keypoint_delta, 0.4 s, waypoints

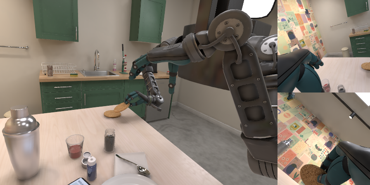R -38 317 845, -83 41 -39, -32 -91 -27, 1, tips 16 37 124, 21 55 125, 4 52 125, -12 49 121. L 51 92 445, -17 91 39, 91 30 -29, 96, tips 15 12 123, 21 -106 124, 4 -106 125, -13 -107 122. Base. Camera 418, 2 28 96, 100 -8 0

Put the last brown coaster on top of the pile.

R438511544496497506499505509t501511496i500493497m500497498r501498500 L500500500
